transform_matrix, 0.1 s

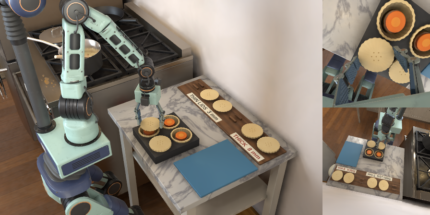R 319 -46 884, 1 0 -100, 65 -76 0, 88. Base. Camera -293 -1140 1941, 41 67 -62, 83 -55 -4
matrix: 0.759 0.651 0.009 0.319 0.651 -0.759 0.002 -0.046 0.008 0.004 -1.000 0.884; gripper: 0.088
base: 0.000 0.000 0.000

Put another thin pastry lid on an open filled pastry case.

matrix: 0.760 0.650 0.001 0.310 0.650 -0.760 -0.004 -0.051 -0.001 0.004 -1.000 0.886
